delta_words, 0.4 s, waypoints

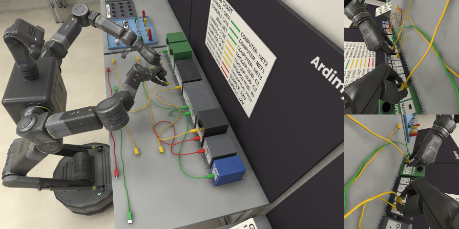R -34 812 881, 70 71 -2, 2 0 100, 2, tips 15 35 124, 16 61 125, 7 45 63, -10 42 56, -22 42 51. L -76 815 1051, 62 71 33, -47 0 88, 4, tips 15 -34 124, 16 -60 126, 7 -45 63, -10 -43 56, -22 -42 51. Base. Camera 1777, 0 78 63, 100 0 0

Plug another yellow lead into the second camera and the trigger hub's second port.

R right 20 down 25 away 78 ccw 14 close 2t502516495i503483494m500500500r500500500l500500500 L right 34 down 25 away 20 cw 14 tipright 1 close 4t501488497i502511497m500500501r500501501l500500500 B500500500
